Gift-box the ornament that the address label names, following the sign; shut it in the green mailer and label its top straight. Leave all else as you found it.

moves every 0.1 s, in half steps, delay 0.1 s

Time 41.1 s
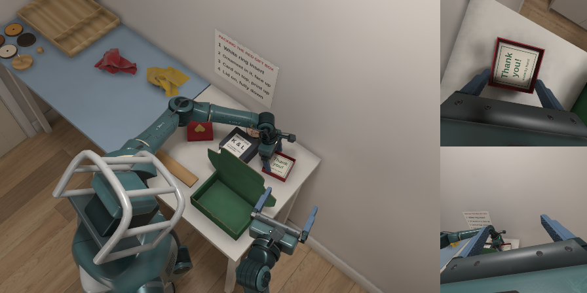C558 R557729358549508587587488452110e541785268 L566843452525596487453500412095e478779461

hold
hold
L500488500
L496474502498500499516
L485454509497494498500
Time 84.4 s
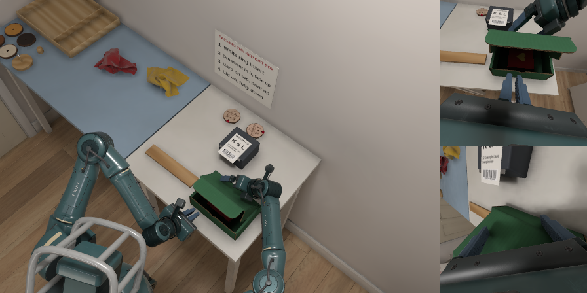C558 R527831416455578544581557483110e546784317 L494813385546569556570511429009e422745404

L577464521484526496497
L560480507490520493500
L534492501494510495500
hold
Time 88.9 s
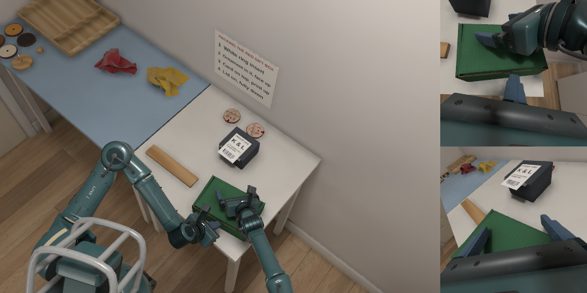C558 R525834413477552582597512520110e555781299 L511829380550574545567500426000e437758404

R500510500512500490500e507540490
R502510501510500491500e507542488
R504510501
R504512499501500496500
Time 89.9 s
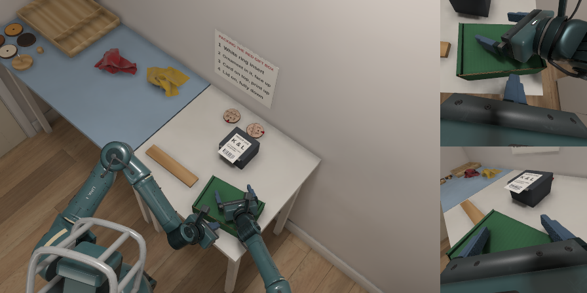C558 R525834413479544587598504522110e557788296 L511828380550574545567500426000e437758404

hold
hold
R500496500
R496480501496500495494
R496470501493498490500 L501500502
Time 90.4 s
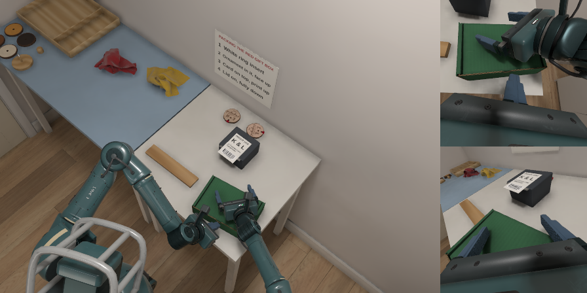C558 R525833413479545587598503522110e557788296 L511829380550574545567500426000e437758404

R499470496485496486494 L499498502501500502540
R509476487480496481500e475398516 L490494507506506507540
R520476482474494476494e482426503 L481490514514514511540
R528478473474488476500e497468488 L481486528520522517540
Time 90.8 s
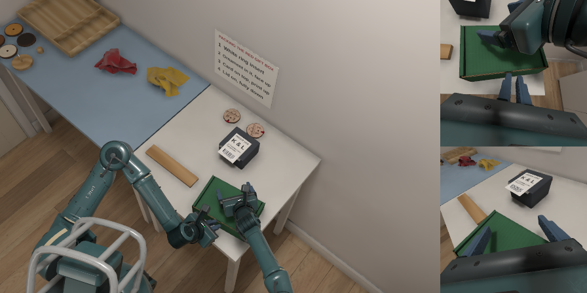C558 R526827411483556581597495524095e554772299 L510828381549574546565504424016e436757404

R531478470476480482494e507500481 L490484545521526521540
R533478470479474485500 L500480558521526523533
R533480470480470487494 L504482565523526520500
R529482471483468490500 L508482569523526520500
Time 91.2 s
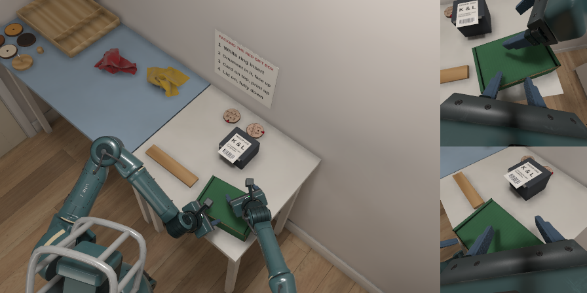C558 R532823405480571568591488540083e554770295 L508824390546574548549524416052e430753405

R527486471486468494494 L507484573523526520500e474486503
R526490474488466495500 L508484577523526520500
R522494475488466495494 L507486575523526520500
R516498477486466496500 L507488575525526520500
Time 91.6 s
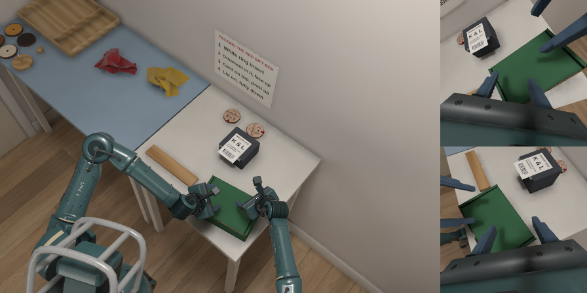C558 R538820400469578554579489561071e555774295 L510821406545573552528544414062e425750407

R514502477487464498494 L507488575525526520500
R512508476489464499500 L505490574524526518500
R508510477491466498494 L504492572524526518500e487498504
R505510482492474500500 L503494568526526517500
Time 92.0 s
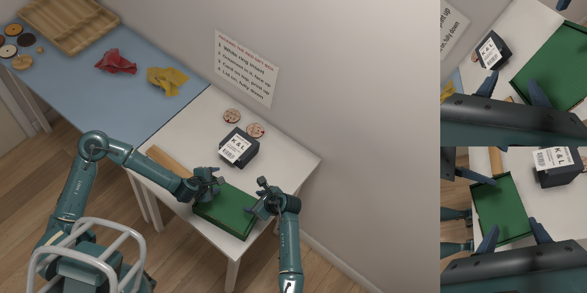C558 R541821394457583536558495581057e554777300 L510818423545570556502562422062e420750409

R503508489494480500494 L504496563526526517500e489512512
L503500560526526517500e485524519
R499504498498496501494 L504502557525526516500e487524518
R499500498500500500500 L506504548525526516500e487526518
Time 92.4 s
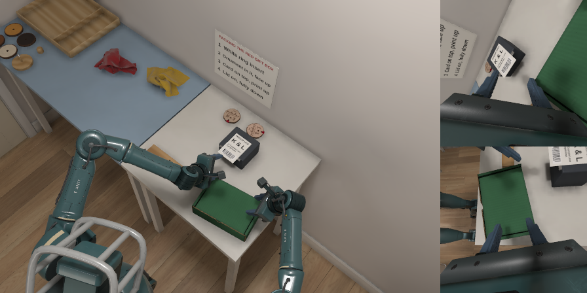C558 R541822392454584530550497586047e553778302 L511818434546565560482573434062e418752411

R500500500500500500494 L507508544523526516500e489526518
L506508534520522513500e493520512
R500500500500500500494 L505506524515516508500e495516510
L503504512509508504500e496514507
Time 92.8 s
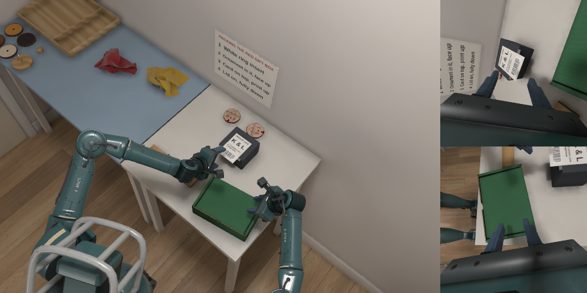C558 R541822392454584529550498586035e553778302 L512819443550561562464579451062e416757414

R502500499500500500495
L500500500500500500500
hold
hold
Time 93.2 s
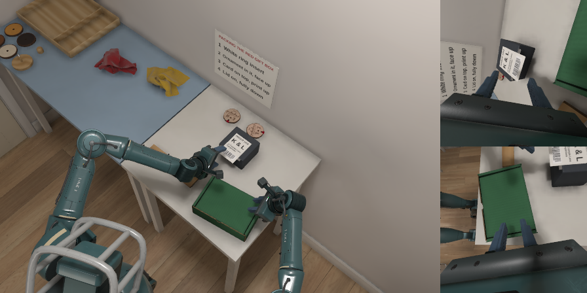C558 R541822392454584529550497586028e553778302 L512820444551560562462580453062e416759415

L508520506
L517540514500502500500
L522544519
L523528520
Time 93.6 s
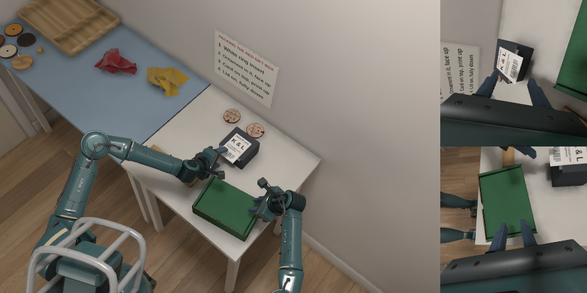C558 R541822392454584529550497586028e553778302 L514825446551560561461580454062e417762415

L521512521
L521506523
L521502523
L518500520
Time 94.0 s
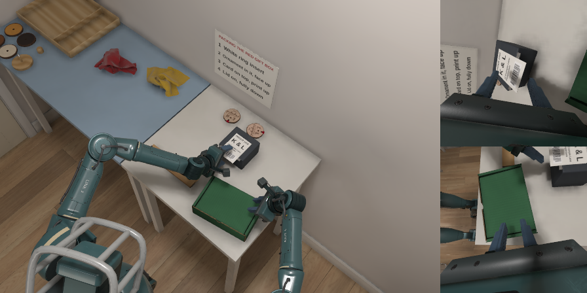C558 R541822392454584529550497586028e553778302 L519827450551560562461580454062e422765415

L510500512
L504500505
hold
L500498500500500500460
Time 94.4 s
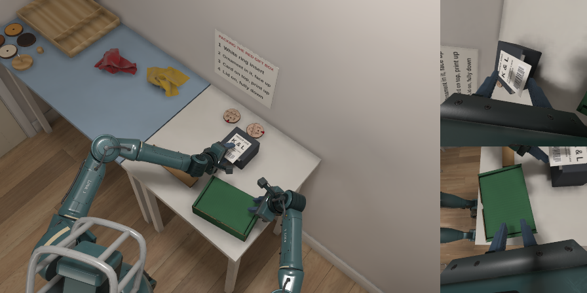C558 R541822392454584529550497586028e553778302 L521828453551560561461580454062e424767415

L500500500500500500460
L500500500500500500460
L500500500499500498460
L500500500499500498460
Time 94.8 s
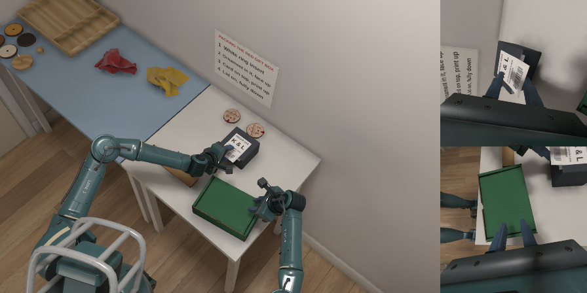C558 R541822392454584529550497586028e553778302 L521827453551560561461580454036e424767415

L500500500500500500500
hold
hold
hold
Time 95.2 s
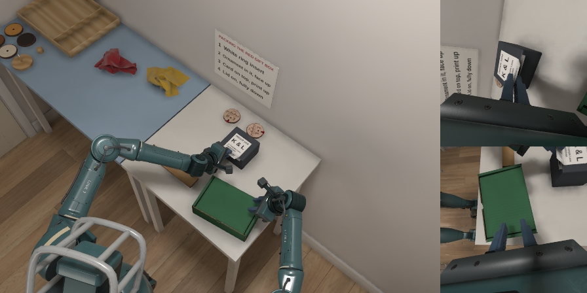C558 R541822392454584529550497586028e553778302 L521827453551560561462580454001e424767415

hold
hold
hold
L499482498502500499500
L497462497505500496500e492476494
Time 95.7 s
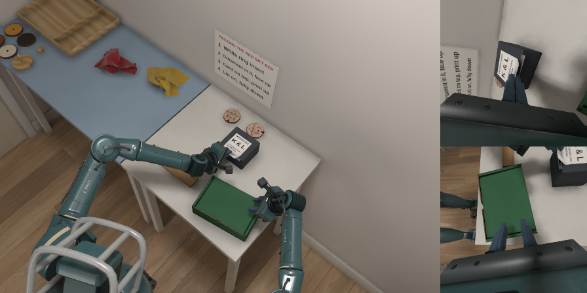C558 R541822392454584529550497586028e553778302 L521827453551560561462580454000e423767415

L493436492512500490500
L487420485516498485500
L488424472513496488500
L489442455508494491500
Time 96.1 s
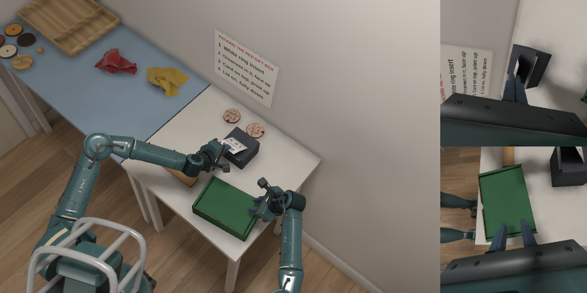C558 R541822392454584529550497586028e553778302 L519814450555550567468586461000e420761414

L492466429507492494500
L494486408507490494500e527476480
L498500394507490494500e544478473
L500504394505490494500
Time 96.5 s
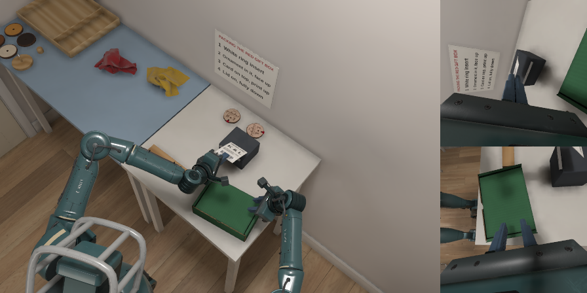C558 R541822392454584529550497586028e553778302 L518808432553544573476590464000e423755410

L502510393503490497500
L503512395504490499500
L500516394502490501500
L498518399501490502500
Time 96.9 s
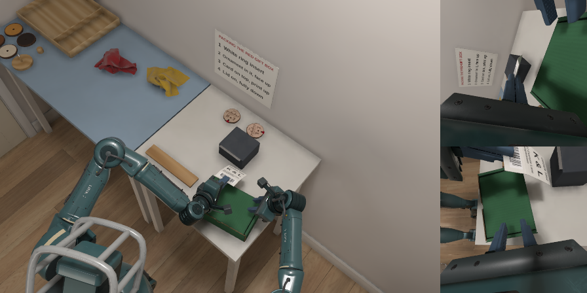C558 R541822392454584529550498586028e553778302 L518809412549541577479591464000e432754405

L497518418499492502500
L497518438499494502500
L497510470
L500504487501500502500
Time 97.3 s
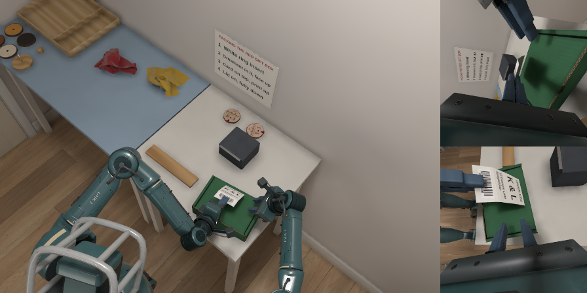C558 R541822392454584529550497586028e553778302 L518813396544542579480591463000e445755396

hold
L501500502
hold
hold
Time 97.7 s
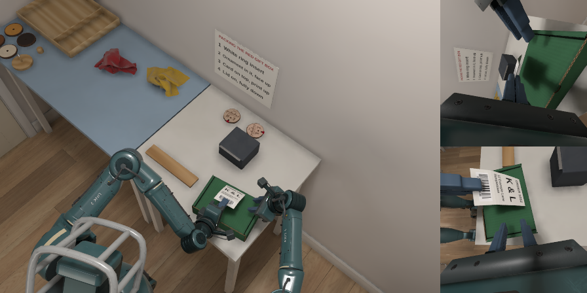C558 R541822392454584529550497586028e553778302 L518813396544542579479591463000e445755396

hold
L501518502e505504496
L501536504
L500542500
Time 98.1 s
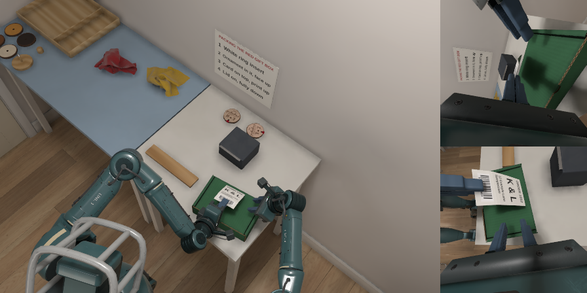C558 R541822392454584529550497586028e553778302 L518815396544542579479591463000e445755396

L496536495498500501500
L495532489
R495502504 L495532489496500501500
R477510513 L495532491
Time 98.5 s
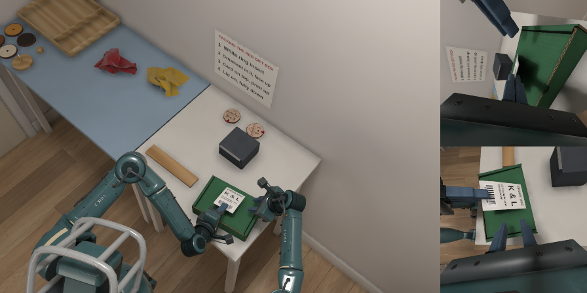C558 R541822392454584529550497586028e553778302 L517823395544543579479590463000e448759396

R455520526499500498500 L496532493497500503500
R444526535 L496532493495500504500
R442526536e484498530 L496530493
R442528536e482500532 L497520497
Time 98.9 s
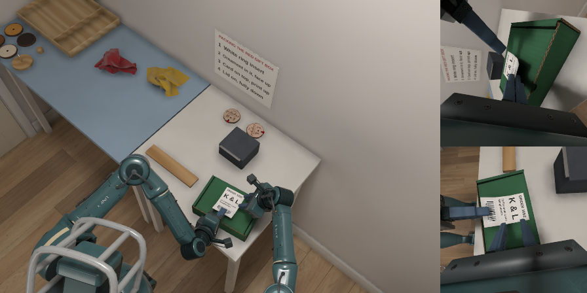C558 R532826398454584529550497586028e552779306 L517829394543546577478589460000e450763396

R445526533502502499500 L499508498498500501500
R461528524 L500500500
R479528512
R493528504
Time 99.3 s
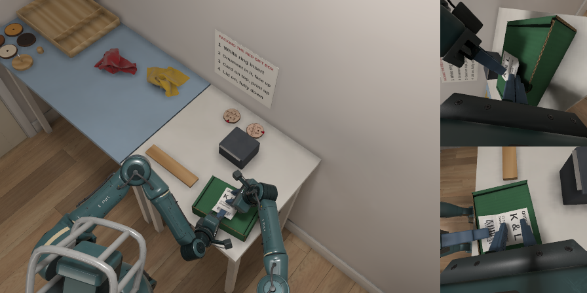C558 R523832404455584530551497586028e549780312 L516831393543547577477588459000e450764396

R498526501
hold
R502516499
hold
hold
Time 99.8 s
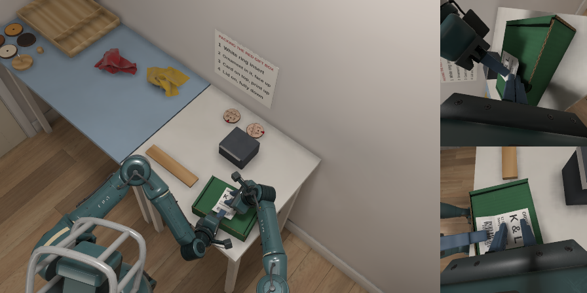C558 R522834404454583530551497586028e549782312 L516831393543548577477588458000e450764396

L500494500502500499513
L500492500
hold
L498500494
L492496488500502500500
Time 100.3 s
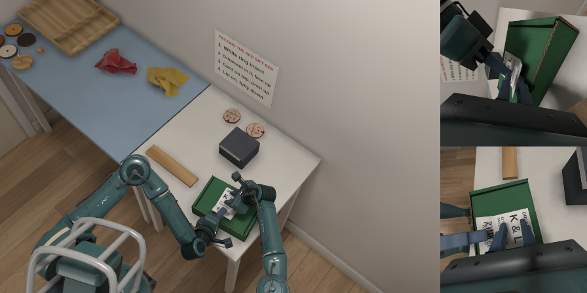C558 R522834404454583530551497586028e549782312 L516830394543547577477588459013e450764396

L487490483
L474480474498500501500
R502514499 L459472474497500503540
R498498494 L440466501492500507540
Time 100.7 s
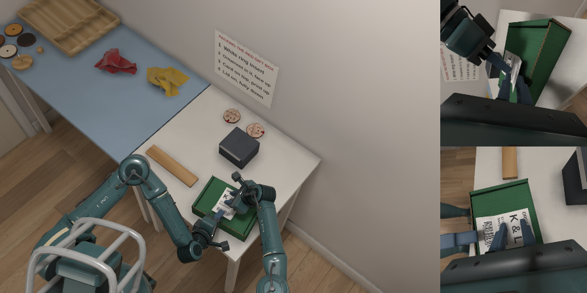C558 R522834404454583531551497586028e549782312 L513828390544547577477588459013e450762395

R494482485 L427464534486500508540
R483476472 L419462551484500509540e392460559
R476480459 L416460554484498511540e381464556
R479502462 L418460553484498511540e374472547
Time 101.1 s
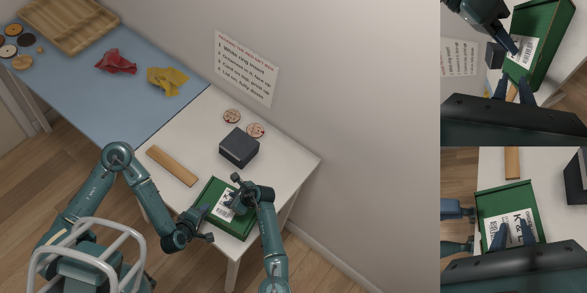C558 R520831401455584530551496586028e550779310 L499821394541556572473583452027e434755404

R486518475 L421464552484500511534e372484539
R493528490 L436470544488500508500e391492526
R499528496 L453478530492500507500
R502518499 L475488516
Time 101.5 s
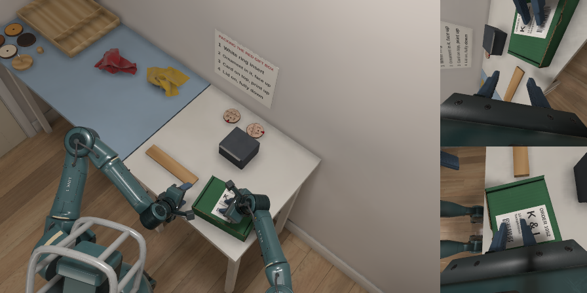C558 R517834395455584530551496586028e552779305 L483813403537566565468575443063e409751412

R502514499
hold
L502502501
L502502501498498501500
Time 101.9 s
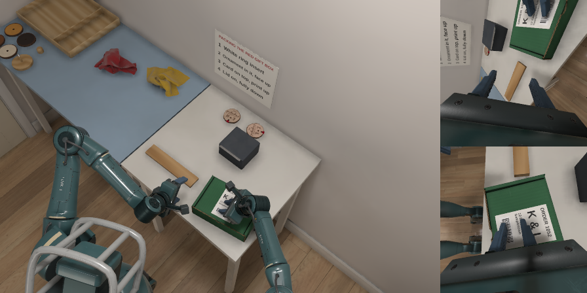C558 R517834395454583531551496586028e553780305 L480811405536568564466574441070e404751413

hold
L502500501500500500500
L501500502
hold
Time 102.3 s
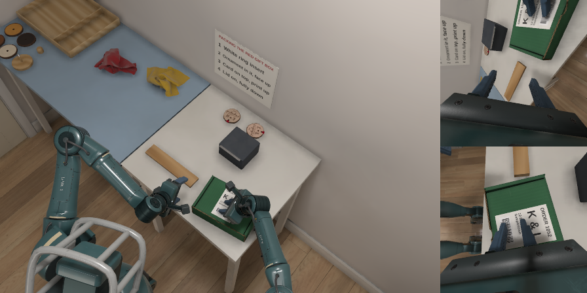C558 R517834395454583531551496586028e553780305 L480812405536568564467573441070e404751413

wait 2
R501490498
R505464496498500499540
R521438488499500498540
R541430476501500498540
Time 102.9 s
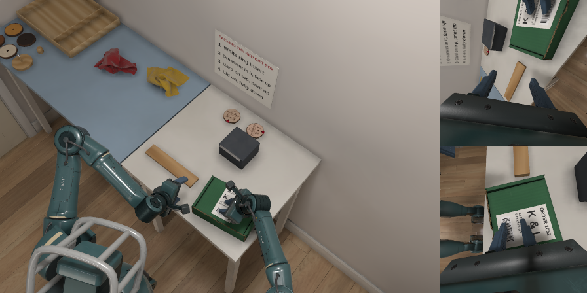C558 R518830395454584530551497586034e553777303 L480812405536568564466573441070e404751413

R559440466
R568452461
R571458458e512486461
R567460460e508484464
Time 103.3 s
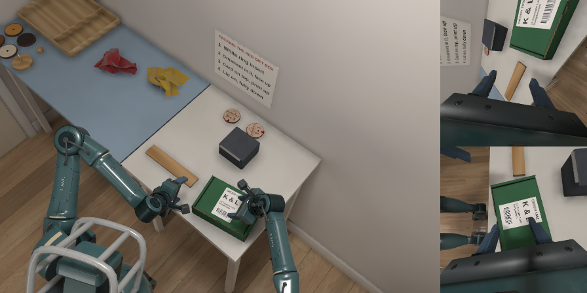C558 R528819389455584531551496586066e555774297 L480812405536568564467573441070e404751413

R553470468
R539480478
R521488488
hold
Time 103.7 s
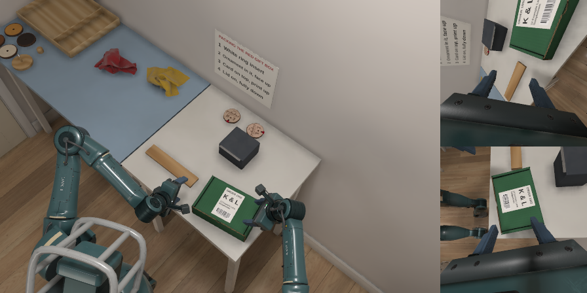C558 R540812382455584531551496586070e556772291 L480812405536568564467573441070e404751413

R500500500
hold
hold
hold
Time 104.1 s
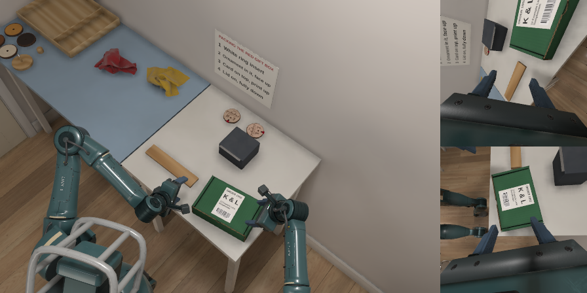C558 R541812381455584530551496586070e556772290 L480812405536568564467573441070e404751413

hold
hold
hold
hold
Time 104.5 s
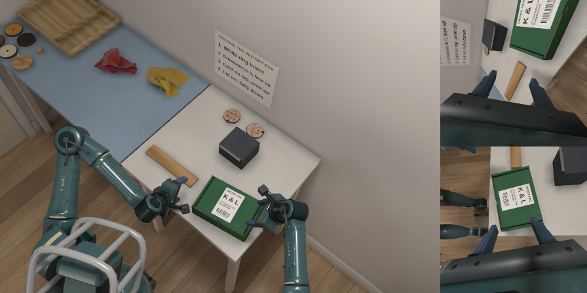C558 R541812381455584530551496586070e556772290 L480812405536568564467573441070e404751413

done
